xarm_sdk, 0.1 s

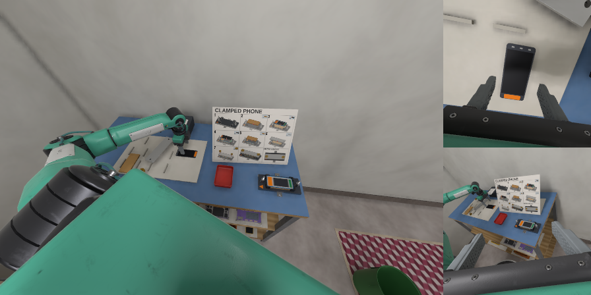R 379 -405 1373, 44 78 -45, 81 -56 -18, 110. L 478 485 927, 1 1 -100, 93 38 1, 68. Base. Head 30 50. Camera 120 38 1559, 56 32 -77, 50 -87 0
right.set_servo_cartesian([379.3, -404.6, 1373.0, -158.1, -61.0, 36.0])
right.set_gripper_position(850)
left.set_servo_cartesian([477.8, 484.9, 927.3, 179.5, -0.3, 112.2])
left.set_gripper_position(528)
base.move(0.0, 0.0, 0.0)
head.move(30.0, 50.0)

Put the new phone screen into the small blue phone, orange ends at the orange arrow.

right.set_servo_cartesian([379.4, -404.6, 1373.0, -158.2, -61.0, 36.1])
left.set_servo_cartesian([477.2, 483.4, 910.7, 179.5, -0.3, 112.2])
